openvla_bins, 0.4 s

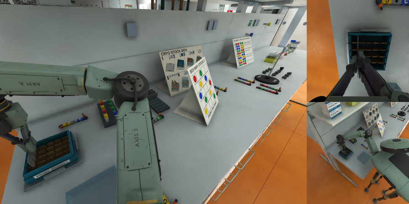R -415 145 402, 0 82 57, 81 -33 48, 1. Base. Camera 452, 0 -82 -57

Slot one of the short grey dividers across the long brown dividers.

128 132 131 128 130 129 0 128 128 128
